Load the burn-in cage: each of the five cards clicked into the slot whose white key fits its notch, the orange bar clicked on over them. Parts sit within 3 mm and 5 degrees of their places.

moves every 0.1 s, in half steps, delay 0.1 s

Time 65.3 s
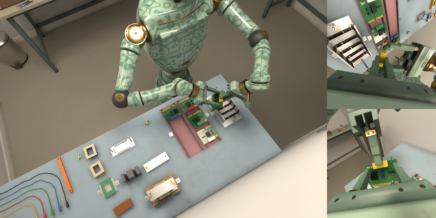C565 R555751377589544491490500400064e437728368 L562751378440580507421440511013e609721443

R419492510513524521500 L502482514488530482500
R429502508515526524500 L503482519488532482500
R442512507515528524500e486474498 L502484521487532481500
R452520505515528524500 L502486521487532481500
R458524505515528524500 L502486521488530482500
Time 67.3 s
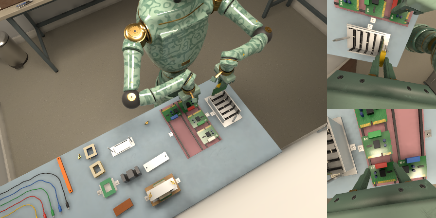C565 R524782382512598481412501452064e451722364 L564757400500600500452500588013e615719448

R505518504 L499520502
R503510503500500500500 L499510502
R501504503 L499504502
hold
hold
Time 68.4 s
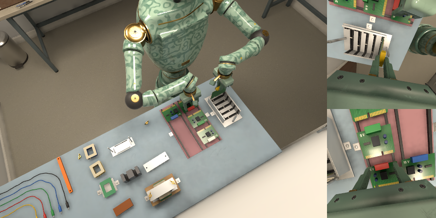C565 R525790383509598482411500454064e454726365 L564765400501600499452501588013e614726450

R501522503 L499526502
R499514502 L500526500
R499508502500500500460 L500526500e492530508
R500502500500500500460 L499528502
R500500500500500500460 L499528502
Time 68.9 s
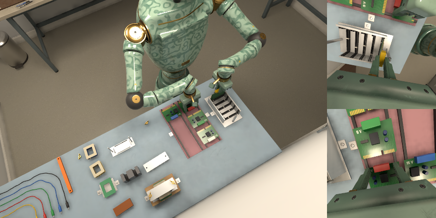C565 R525794384509598482411500454043e454730366 L564773400500600499452501588013e612734452

R500498500500500500490 L500526500
R499498502500500500490 L497526501
R499498502500500500490 L497522501
L500524500
L500526500
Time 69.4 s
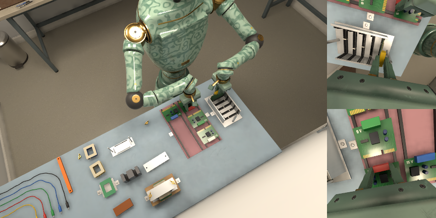C565 R525794384509598481411500454043e454730366 L564776400501600499452502588013e611736453

L499524502
L499512502
L499500502
L499496502
hold
hold
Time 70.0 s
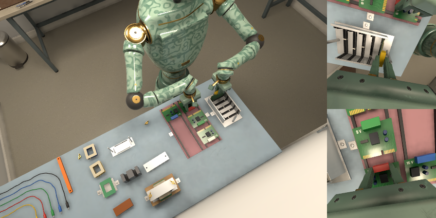C565 R525794384509598482411500454043e454730366 L564776400501600499452502588013e611736453

hold
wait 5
R499484502 L500498500500500500510
R501468503499498497500 L501500498500500500506
R507452499494492493500
R510442498490484487500 L499498502
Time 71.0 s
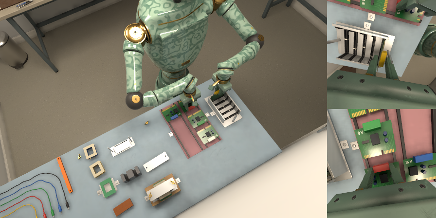C565 R525791384510598481411500454043e454728366 L565776399501600498452502588019e611736453

R516436494488480484500 L499480502
R521440492488478482500 L500460500502498501500
R526444490487476479500 L502440496504492506500e509456484
R528450491487476479500 L504432491508482512507e509450484
R531456490486476478500 L506436483511476516500e507452484
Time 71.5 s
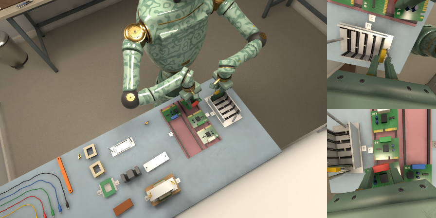C565 R530776382528593475421507439043e449723364 L565769399499600500450500587019e613730451

R531460490485476480500 L506446476512472516500
R531464490487476481500 L506454472513470519500
R533464490487476479500 L507458470513470519500
R535466491487474479500 L507464470512470518500
R533470490486476478500 L507468470512470518500
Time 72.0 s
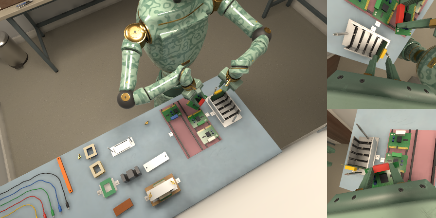C565 R539765379552581473440512420043e444723365 L566754392481598509430480569026e613718446

R533472490486476478500 L507472470512470518500
R534474493487476479500 L505474469511468520500
R536474494487476479500 L504478471512468518500
R536476494487476479500 L504480471512470518500
R536480494487476479500 L503484473512470518500
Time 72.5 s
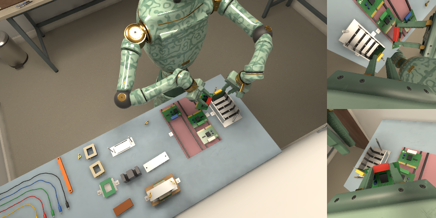C565 R548758376571567477461510408043e440725366 L568747384462592511419461544026e612714444

R537482497486476478500 L501488472512470518500
R538484499486476478500 L500492476512470518500
R536484503487476479500 L496496479512470518500
R531488505490480483500 L494502484510474517500
R524492506491484485500 L493506490507478514500
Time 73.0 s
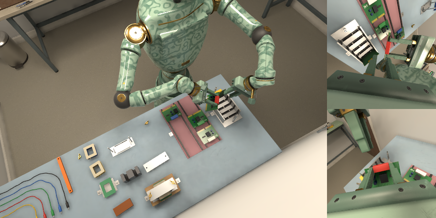C565 R556754376584552486481504402043e440727367 L568745378446584509419445520026e611714443

R517496506493488490500 L495506496505486509500
R511498505496492494500 L496504500503492503500
R505498504497496497500 L496502500501496503500
L497502501
hold
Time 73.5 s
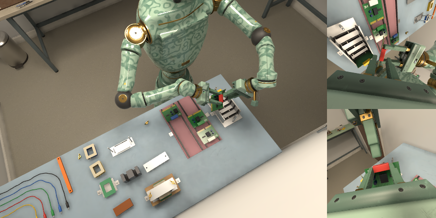C565 R560753377589544492491500400043e441729367 L567746377439579506422438508026e611717444

hold
hold
L488508503500496500500
L479518504502492501500e498524505
L474524504
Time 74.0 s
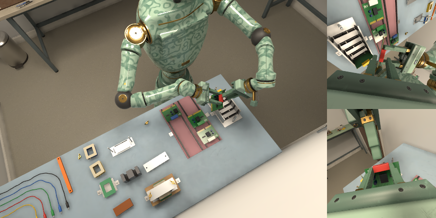C565 R560753377589544492491500400043e441729367 L565748377439579505421438506026e611717444

L477522503
L481516503
L490510502
L495504502
hold
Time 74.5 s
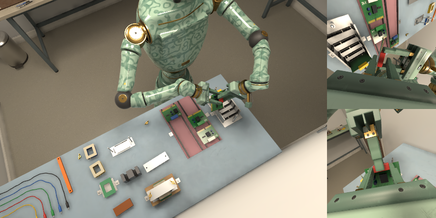C565 R560753377589544492491500400043e441729367 L561752377438579504422438504026e610722444

hold
L500498500500500500474
hold
hold
hold
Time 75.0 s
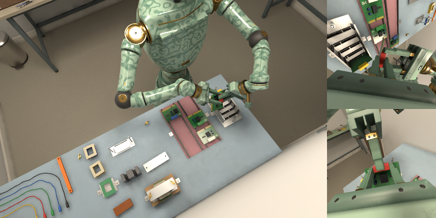C565 R560753377589544492491500400043e441729367 L561753377438579504422438504013e610722444

R502500501500500500515
L499498502
hold
hold
R496498500500500500506 L499498502498502499500
R474488499 L499494502497508497500
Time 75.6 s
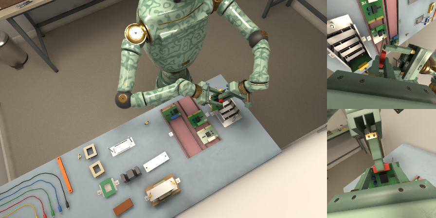C565 R561753377589544492491500400058e441729367 L561752377438579504422438504013e610722444

R449480497502502501500e451472502 L500488504495514491500
R434478486507512510500e446460502 L501484507491522485500
R434486475512522518500e458458501 L504484511488528482500
R450498465514526524500 L506484511488530482500
R463510460515528524500 L506484511488532482500
